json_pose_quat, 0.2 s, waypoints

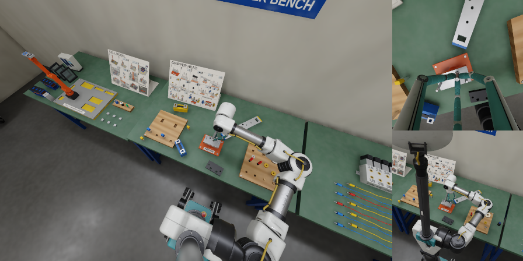R 534 66 112, -1 3 -100, -76 -65 -1, 7, tips 0 -12 199, 9 4 199, -8 4 199. Base. Camera 114 23 973, 43 19 -88, 41 -91 0
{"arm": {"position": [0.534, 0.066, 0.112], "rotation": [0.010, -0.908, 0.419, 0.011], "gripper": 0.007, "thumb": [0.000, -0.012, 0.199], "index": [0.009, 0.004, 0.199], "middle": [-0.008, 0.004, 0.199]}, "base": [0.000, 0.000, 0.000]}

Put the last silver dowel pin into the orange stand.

{"arm": {"position": [0.534, 0.066, 0.106], "rotation": [0.015, -0.908, 0.419, 0.010], "gripper": 0.000, "thumb": [0.000, -0.006, 0.197], "index": [-0.002, -0.002, 0.195], "middle": [0.002, -0.001, 0.195]}}
